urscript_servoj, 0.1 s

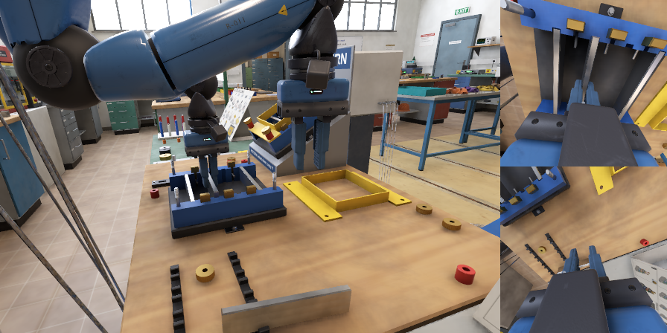R joints 40 -7 117 0 -110 -80, 314 -413 174, 0 0 -100, 64 -77 0, 22. L joints -54 15 71 0 -86 108, 344 -145 68, 0 0 -100, 82 -58 0, 10. Torso joints 845. Base. Camera -64 -588 313, 74 58 -34, 60 -80 -4
servoj([0.7021, -0.1195, 2.0372, 0.0021, -1.9164, -1.3994]) # right
rq_move(195) # right
servoj([-0.9371, 0.2672, 1.2383, 0.0030, -1.5029, 1.8926]) # left
rq_move(229) # left
set_torso([0.845])
set_base([0.000, 0.000, 0.0000])

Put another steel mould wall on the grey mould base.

servoj([0.7024, -0.1205, 2.0380, 0.0021, -1.9161, -1.3998]) # right
servoj([-0.9391, 0.2673, 1.2253, 0.0027, -1.4889, 1.8943]) # left
rq_move(255) # left
set_base([0.000, 0.000, -0.0001])
